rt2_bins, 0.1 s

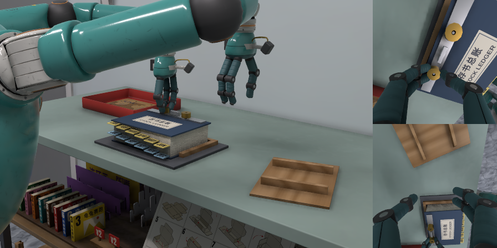R 509 -371 173, 0 0 -100, -100 0 0, 69, tips 0 -43 146, 12 43 146, -12 43 147. L 533 -100 92, 0 1 -100, -94 -35 -1, 16, tips 0 17 145, 12 -16 147, -12 -16 146. Base. Camera -376 -979 406, 72 63 -28, 66 -75 1

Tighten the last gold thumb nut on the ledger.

0 128 128 128 128 128 128 114 128 128 128 128 128 128 128 128 128 128 128 128 128 128 114 254 128 126 126 128 130 127 128 130 127 128 128 128
